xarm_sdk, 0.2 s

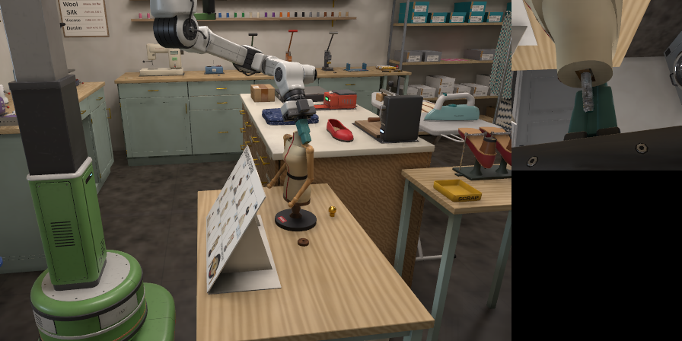R 707 -202 310, 15 -56 -81, 97 25 0, 0. Base. Camera 387 -1352 654, 13 93 -35, 99 -14 -1
arm.set_servo_cartesian([706.8, -202.0, 309.6, 179.7, 35.6, 104.4])
arm.set_gripper_position(0)
base.move(0.0, 0.0, 0.0)

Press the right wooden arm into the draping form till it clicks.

arm.set_servo_cartesian([707.0, -202.0, 305.4, 180.0, 34.9, 104.6])
